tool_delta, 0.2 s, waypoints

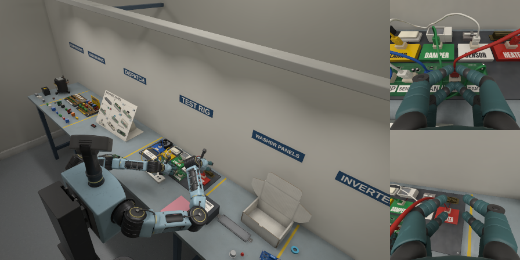R 122 1026 1128, 42 61 67, 85 0 -53, 27, tips 18 -21 131, 19 22 131, -19 21 131, -19 -21 131. L -85 1166 1216, 53 61 58, 73 1 -68, 1, tips 19 8 130, 19 -9 129, -19 -5 131, -19 5 131. Base. Camera 1219, 3 57 82, 100 -5 0

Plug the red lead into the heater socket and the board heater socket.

R500500500500500500501t500500500i500500500m500499500r500501500 L492500504500500500499t500490495i500516492m500520489r500480489 B500500500
